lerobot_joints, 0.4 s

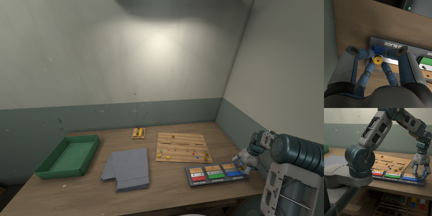R joints 94 -55 34 98 0 48 -97, 369 -426 58, 0 0 -100, 53 85 0, 34, tips 0 -27 158, 26 0 158, 0 26 157, -27 0 157. Torso joints 577. Base. Camera 29 152 773, 85 -10 -52, -12 -99 0
{"j1.pos": 94.2, "j2.pos": -55.1, "j3.pos": 34.3, "j4.pos": 97.9, "j5.pos": -0.2, "j6.pos": 47.9, "j7.pos": -97.1, "grip.pos": 21, "thumb_x.pos": 0.0, "thumb_y.pos": -26.8, "thumb_z.pos": 157.7, "index_x.pos": 26.3, "index_y.pos": 0.0, "index_z.pos": 157.5, "middle_x.pos": 0.0, "middle_y.pos": 26.4, "middle_z.pos": 157.4, "ring_x.pos": -26.7, "ring_y.pos": 0.0, "ring_z.pos": 157.3, "t1.pos": 577.5, "forward.pos": 0.0, "left.pos": 0.0, "turn_left.pos": 0.0}

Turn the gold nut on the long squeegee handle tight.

{"j1.pos": 97.9, "j2.pos": -59.7, "j3.pos": 36.2, "j4.pos": 94.8, "j5.pos": 0.0, "j6.pos": 49.3, "j7.pos": -150.8, "grip.pos": 21, "thumb_x.pos": 0.0, "thumb_y.pos": -26.8, "thumb_z.pos": 157.7, "index_x.pos": 26.2, "index_y.pos": 0.0, "index_z.pos": 157.5, "middle_x.pos": 0.0, "middle_y.pos": 26.9, "middle_z.pos": 156.7, "ring_x.pos": -27.2, "ring_y.pos": 0.0, "ring_z.pos": 156.7, "t1.pos": 578.4, "forward.pos": 0.0, "left.pos": 0.0, "turn_left.pos": 0.0}
